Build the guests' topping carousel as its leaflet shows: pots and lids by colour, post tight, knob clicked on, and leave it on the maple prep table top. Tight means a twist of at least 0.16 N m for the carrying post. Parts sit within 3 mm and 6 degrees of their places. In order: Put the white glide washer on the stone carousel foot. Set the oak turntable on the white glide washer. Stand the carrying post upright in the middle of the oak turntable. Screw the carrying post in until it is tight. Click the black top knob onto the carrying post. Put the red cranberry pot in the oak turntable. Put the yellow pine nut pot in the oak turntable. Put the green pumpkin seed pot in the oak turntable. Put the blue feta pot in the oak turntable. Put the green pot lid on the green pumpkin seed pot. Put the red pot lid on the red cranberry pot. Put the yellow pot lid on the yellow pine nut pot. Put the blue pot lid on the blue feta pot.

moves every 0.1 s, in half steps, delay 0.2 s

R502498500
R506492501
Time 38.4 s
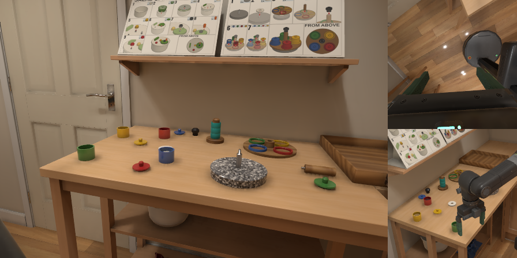C514 R338505393500600500579500439110e391410327

R512482503500500500497
R535482515
R561490532
R582504544
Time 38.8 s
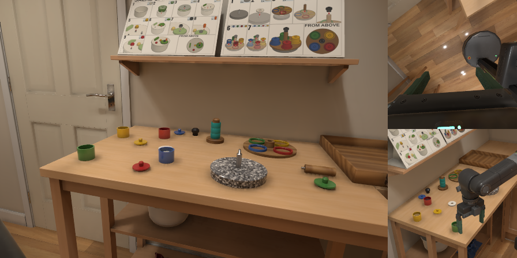C514 R341502395500600500579500439107e393410326

R594516549500500500496
R598524550
R600528550500500500497
R597528552
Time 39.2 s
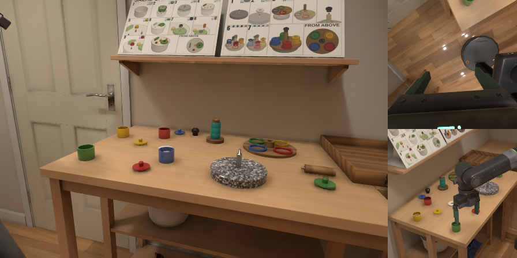C514 R360505405500600499579500439103e397410329

R599528552
R600528550
R598528550502500498496
R597528552
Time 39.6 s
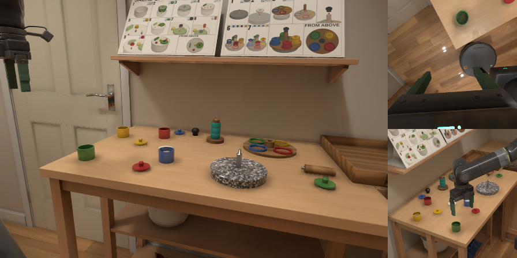C514 R382511416499600499579500439100e400411336

R597528552500500498497
R598528550
R598528550
R597528552
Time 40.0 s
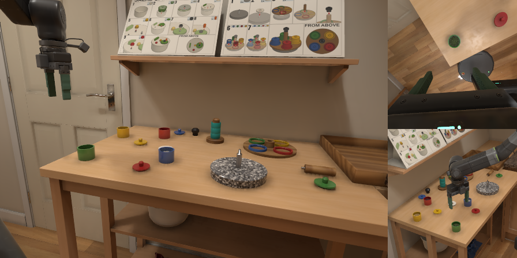C514 R403518427500600499579500439093e404414347

R597528552502500500496
R598526550
R598526548502500498497
R598528550
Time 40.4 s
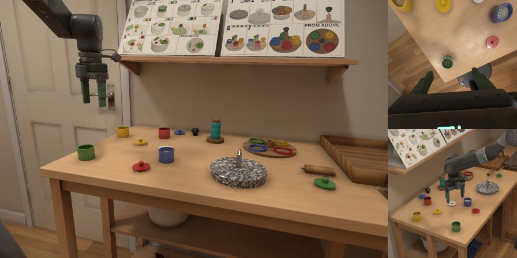C514 R424524439499600500579501439089e411419360

R596528549
R596526549
R596526549500500500495
R594532547
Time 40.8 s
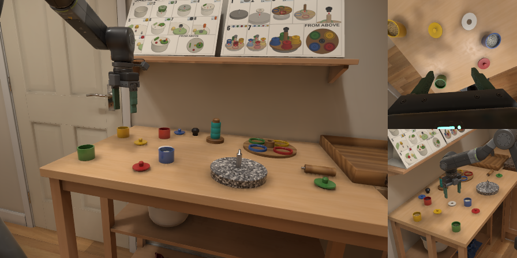C514 R446530450500600500579500439086e420428372

R592538545
R583552540
R569572535502500498497
R548580525
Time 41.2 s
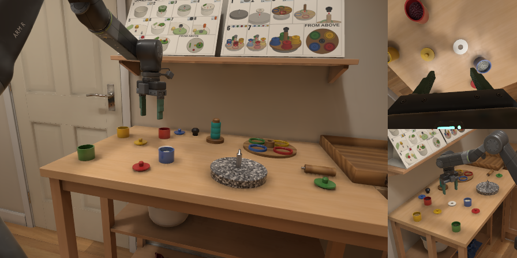C514 R466539461499600499579500439081e431440385

R525574512
R510558503
R504542498
R500522498
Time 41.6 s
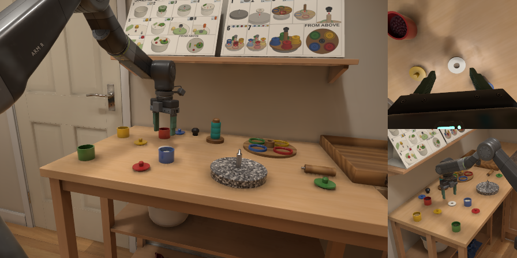C514 R473555464500600500579500439078e436451393

R500508498
hold
hold
hold
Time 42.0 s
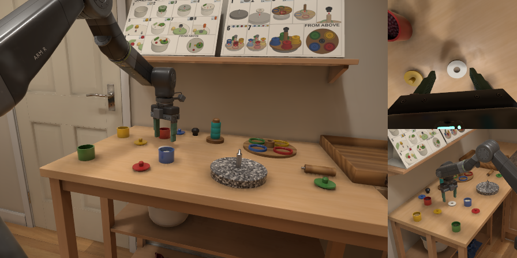C514 R473559464500600500579500439078e436452394

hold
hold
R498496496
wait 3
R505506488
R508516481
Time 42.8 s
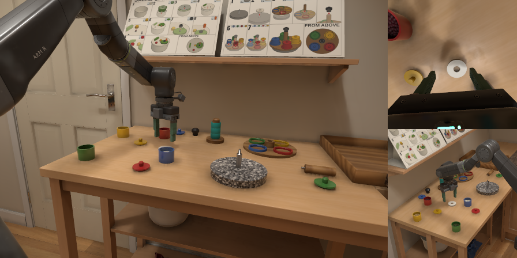C514 R473558464500600500579500439078e436452394

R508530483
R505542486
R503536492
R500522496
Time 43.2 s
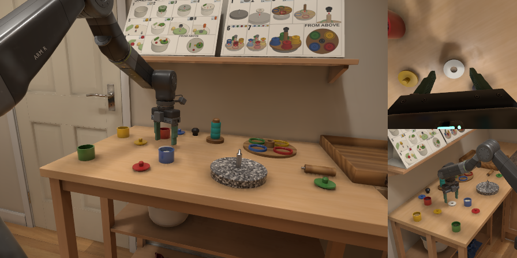C514 R474564461500600500579500439078e438453394

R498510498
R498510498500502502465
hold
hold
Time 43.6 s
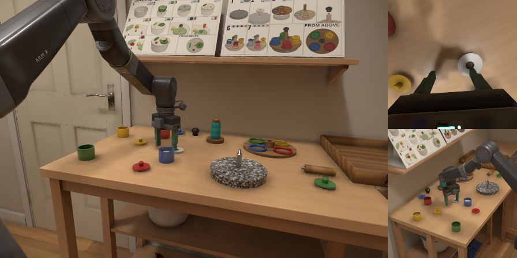C514 R474567461501600500579499439078e438455395

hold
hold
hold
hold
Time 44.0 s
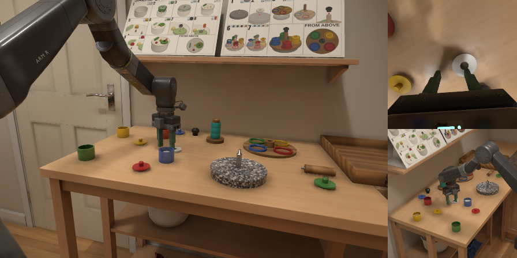C514 R475567461501600500579499438043e438455395

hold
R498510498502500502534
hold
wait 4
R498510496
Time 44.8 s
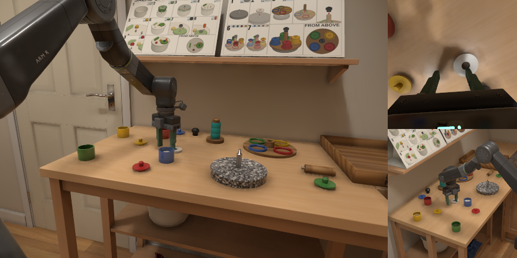C514 R474567461501600500579499438076e438455395

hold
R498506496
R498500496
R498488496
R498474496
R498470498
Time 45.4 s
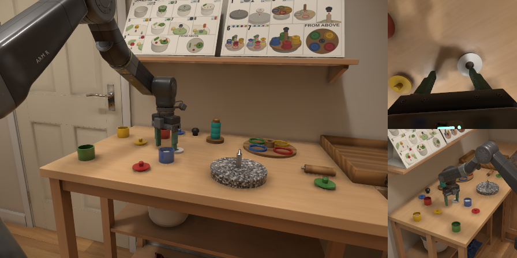C514 R474567461500600500579499438077e438454395

R500478498
R500486498
hold
hold
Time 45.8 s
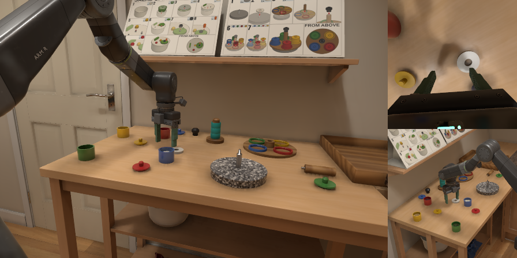C514 R474562461500600500579500438077e437452393

hold
R511500495
R523502492
R537506488
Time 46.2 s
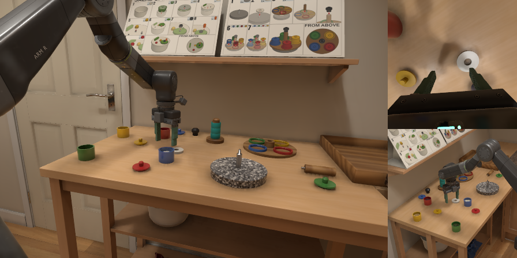C514 R475562461500600500579500438077e438452393

R548510485500498500500
R540518486
R525524490
R511522495
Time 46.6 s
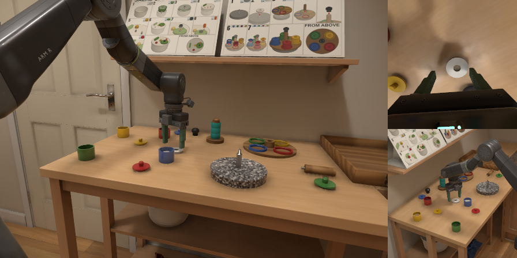C514 R484564458499600500579501439077e443454393

R502516496
R500508496
hold
hold
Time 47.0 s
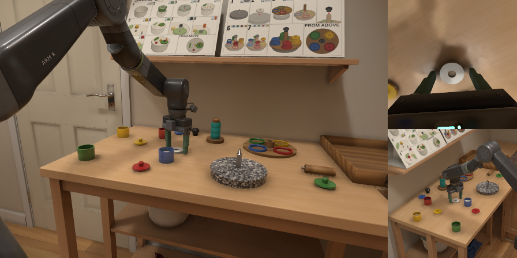C514 R485568458500600500579500439077e444456394

R498498498500500500466
hold
hold
hold
hold
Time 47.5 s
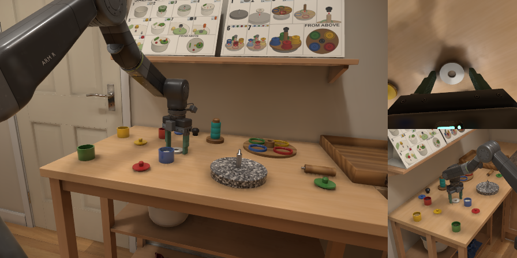C514 R485568458500600500579500439055e444456394

hold
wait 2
R500482498
R502464496
R509438491
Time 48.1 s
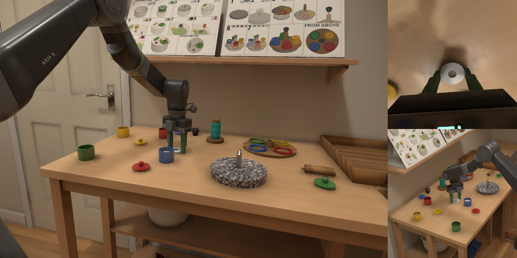C514 R485567458500600500579500439055e444455394

R518424482
R536432463
R555452447
R571468434
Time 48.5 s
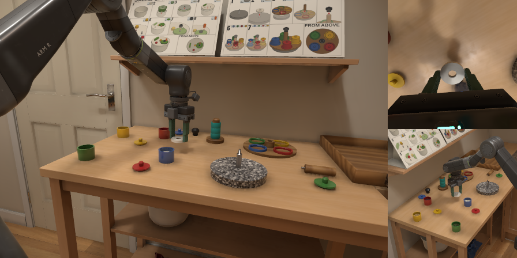C514 R491552452500600500579500439055e444448387

R579476427
R580480423
R580480423
R580480421
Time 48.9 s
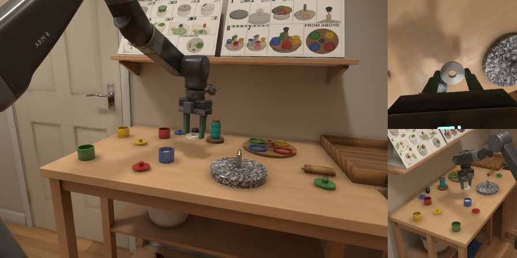C514 R506548439499600500579501439055e452442378

R582478423
R580478425
R577482427
R566490436
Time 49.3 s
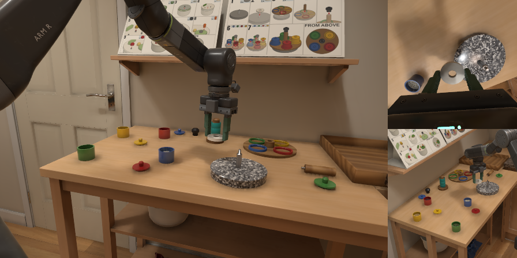C514 R526543420499600500579501439055e461440370

R551500449
R531510469
R513516487
R502510496
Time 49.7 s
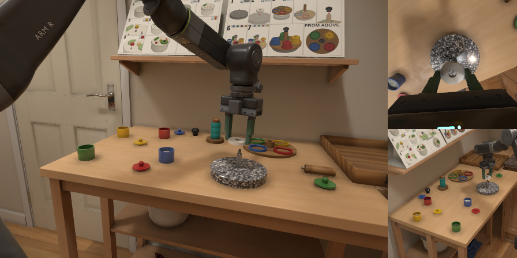C514 R535543411499600500579501439055e468441365

R498502498
hold
hold
hold
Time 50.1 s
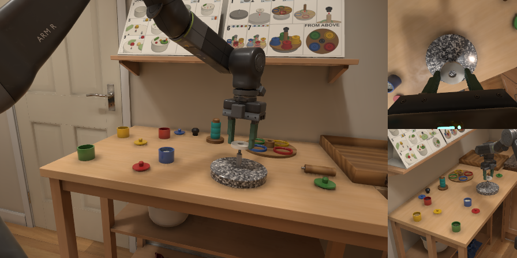C514 R536545410499600500579500439055e468442365

hold
R496498502
hold
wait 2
R500508502
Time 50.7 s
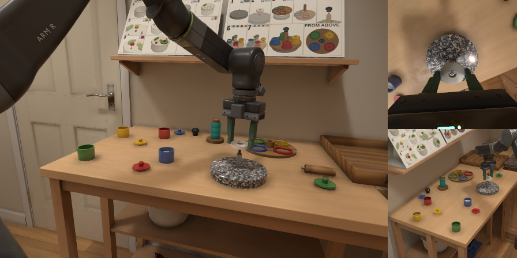C514 R536545411499600500579500439055e468442365

R500520504
R500532502
R498538498
R498542498
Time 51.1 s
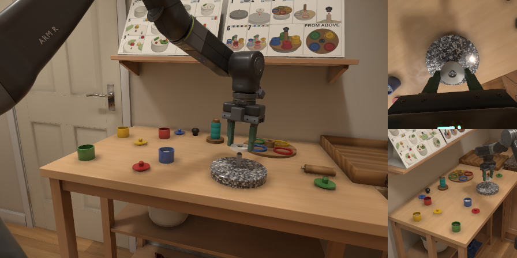C514 R536549411499600500579500439055e469444367

R498542500
R498536500
R498528498
R498520498
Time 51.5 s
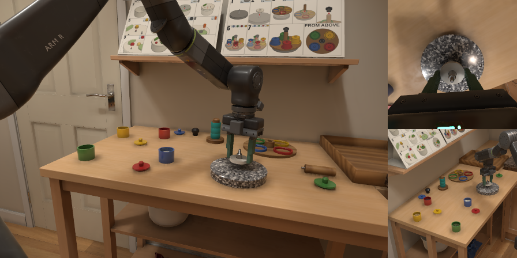C514 R536558411499600500579500439055e472448369

R498514498
R498506500
hold
hold
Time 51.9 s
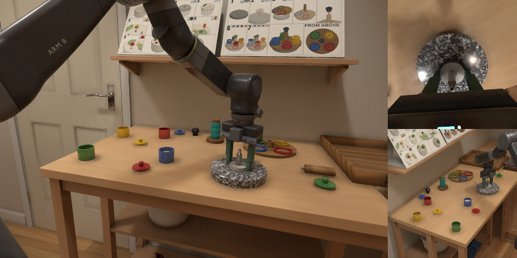C514 R536562411500600500579500439055e473449370

R498500500500500500514
hold
hold
hold
hold
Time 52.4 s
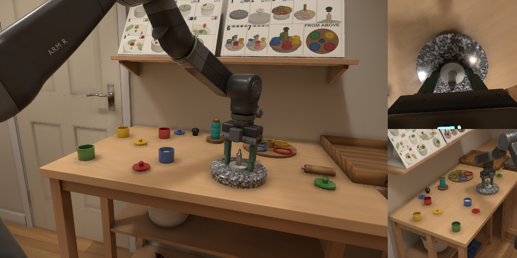C514 R536562411499600500579500439069e473449370

hold
R500484498
R500468498
R498442498
R498424500
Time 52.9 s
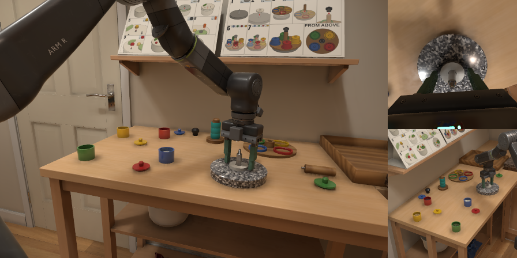C514 R536559411500600500579500439069e472448369

R498422500
R498434500
R498452500
R498470498
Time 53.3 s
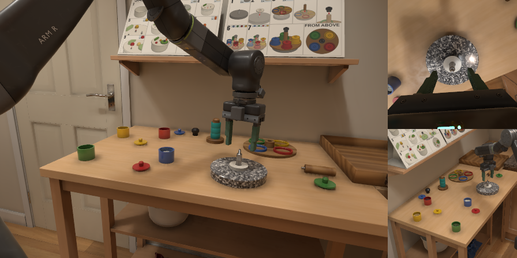C514 R536543411500600500579500439069e468441365

R498486498
hold
hold
hold
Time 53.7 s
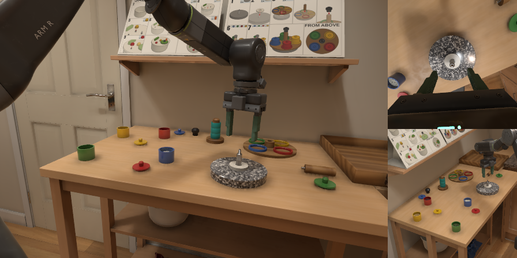C514 R536539411499600500579500439069e467440364

B508497500
B522492500
B536486500
B546482500
B550481500
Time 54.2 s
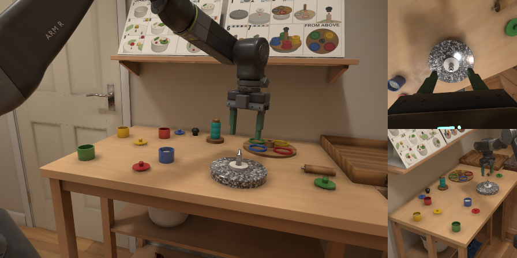C514 R546539417500600500579500439069e475440369

B549482500
B542484501
B532488501
B518493500
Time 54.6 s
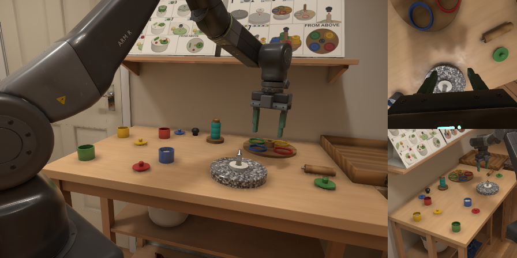C514 R563540428499600500579500439069e494440381

R494496497
hold
hold
hold
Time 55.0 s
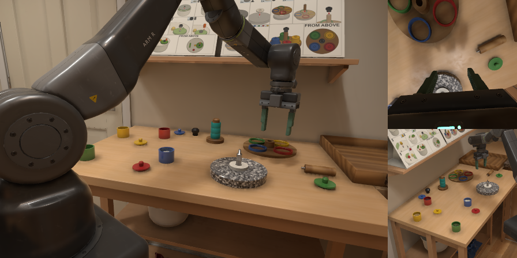C514 R566539430500600500579500439069e498440383

hold
hold
hold
R498486500502500498500
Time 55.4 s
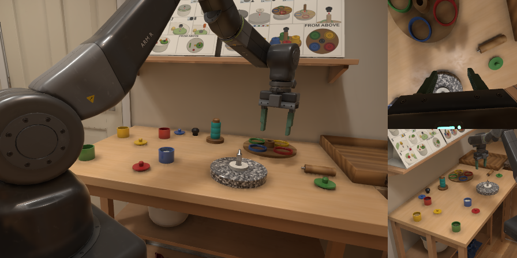C514 R567540430499600500579500439069e498440383

R498478504504500496500
R497484512504500496500
R496502524507500495497
R498530540509500493500
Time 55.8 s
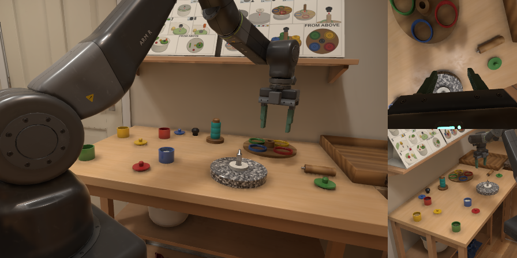C514 R567537431501600502579500439069e497439383

R499554552511500491500
R502570562513500489500
R505574569515500489496
R513564576513500491500
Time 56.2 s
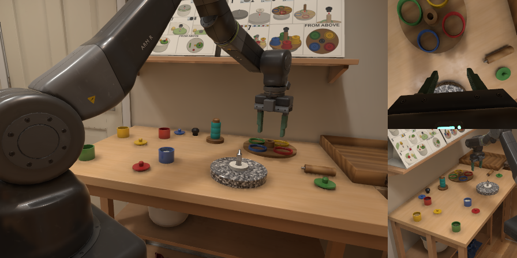C514 R567547443507599510579500439066e497444389

R524548583511500491500
R536526588511500491500
R542508586511502493500
R541496574509502495500
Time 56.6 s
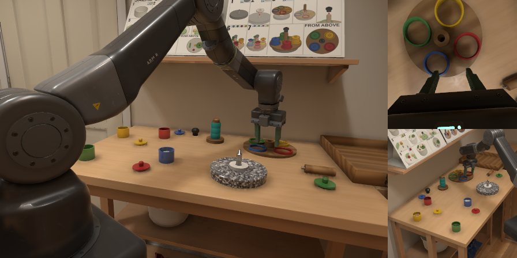C514 R573559461514597518579500439062e501457399

R535492558504500496500
R524492539504500496500
R514496521
R505496509
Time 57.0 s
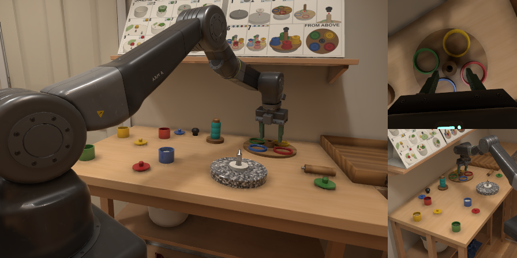C514 R581558474517596522579500438062e504469404

hold
hold
hold
hold
R494502501
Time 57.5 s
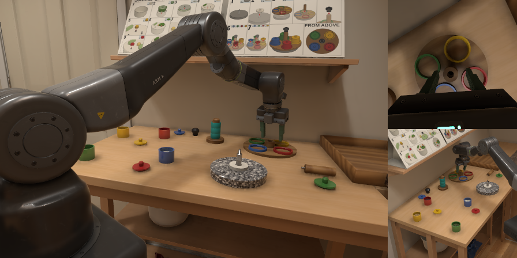C514 R581558475517596522579500438062e505471405

R490506503
R490516501
R496522500
R498520498
R498512498
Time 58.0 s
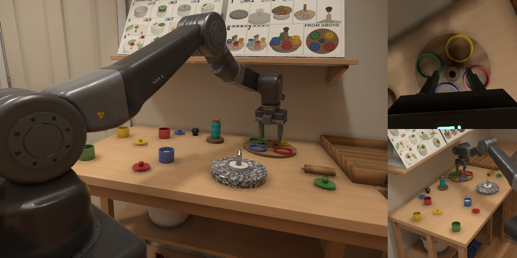C514 R580561476517596522579500438062e504472406

R498504498
hold
R498498500500498500464
hold
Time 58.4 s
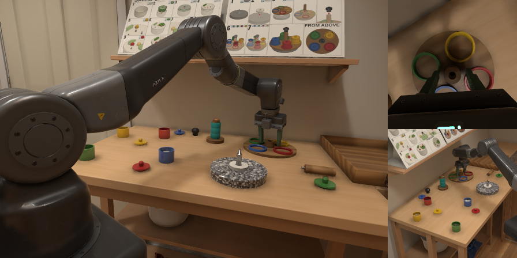C514 R580563476517596522579500438062e504472406

R498498498500500500500
hold
hold
hold
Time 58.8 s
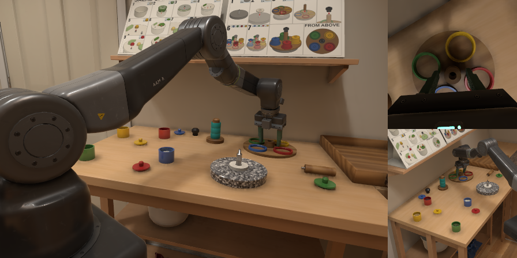C514 R580563476517596522579500439052e504472406

hold
hold
R498490498500500500490
R495480491500496500500
R482478474500484500500
